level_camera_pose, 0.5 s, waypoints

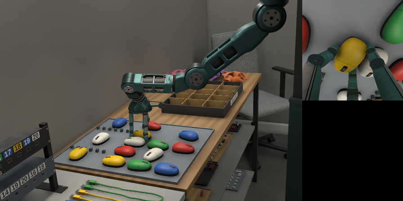R -92 664 1526, -5 100 -8, -49 -10 -87, 64, tips 0 -40 160, 35 20 164, -35 20 164. Base. Camera 701, -2 32 95, 100 7 0
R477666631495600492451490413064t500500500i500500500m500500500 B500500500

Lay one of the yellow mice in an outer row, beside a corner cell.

R477657632495600491451490413049t500512499i497499500m504498500
